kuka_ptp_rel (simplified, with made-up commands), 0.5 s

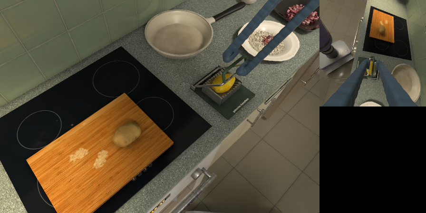R joints 89 22 113 31 57 24, 218 -539 176, 43 12 -90, 69 -69 23, 30. Torso joints 199. Camera 416 -37 701, 5 -53 -85, -100 -6 -2

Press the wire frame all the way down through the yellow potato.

PTP_REL {A1 -0.20, A2 -0.71, A3 -0.90, A4 -1.20, A5 1.48, A6 1.90}
GRIP(30.0)
